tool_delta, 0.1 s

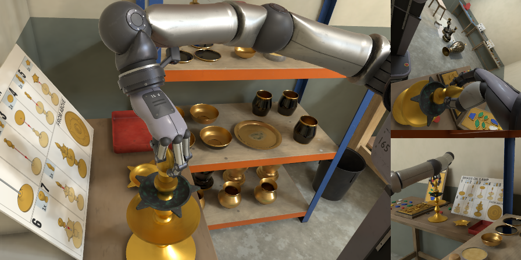R -9 326 352, 0 100 0, 63 0 -77, 25, tips 12 20 104, 20 56 105, 5 58 106, -8 37 46. Base. Camera 578, 6 60 80, 99 -10 0

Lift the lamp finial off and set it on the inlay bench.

R500500492500500500485t501519494i498491497m501491497r500500500 B500500500
